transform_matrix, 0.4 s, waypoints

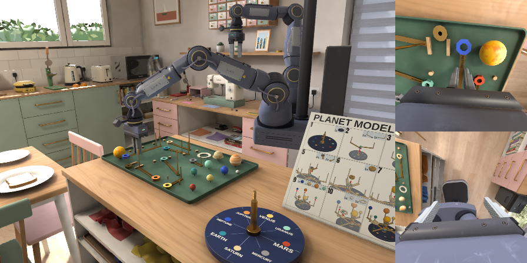R 354 -131 1247, 0 0 -100, 0 -100 0, 110. L 560 505 881, 0 0 -100, 95 -30 0, 11. Base. Camera -215 1416 1317, 45 -85 -29, -89 -46 -3
right matrix: 1.000 0.000 -0.003 0.354 0.000 -1.000 -0.001 -0.131 -0.003 0.001 -1.000 1.247; gripper: 0.110
left matrix: 0.302 0.953 0.002 0.560 0.953 -0.302 -0.001 0.505 0.000 0.003 -1.000 0.881; gripper: 0.011
base: 0.000 0.000 0.000

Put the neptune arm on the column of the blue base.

right matrix: 1.000 0.000 -0.001 0.354 0.000 -1.000 0.000 -0.131 -0.001 0.000 -1.000 1.247
left matrix: 0.179 0.984 0.005 0.518 0.984 -0.179 -0.001 0.526 0.000 0.005 -1.000 0.953; gripper: 0.000
